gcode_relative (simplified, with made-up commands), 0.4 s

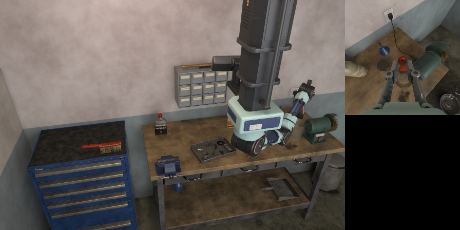R 455 -592 279, 57 -47 -67, -64 -77 -1, 20. Base. Camera -905 492 1146, 84 -14 -53, -18 -98 -2

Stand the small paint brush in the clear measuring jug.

G91 G1 X0.4 Y-1.0 Z-65.5 A-0.3 B0.3 C-0.1 S0.5
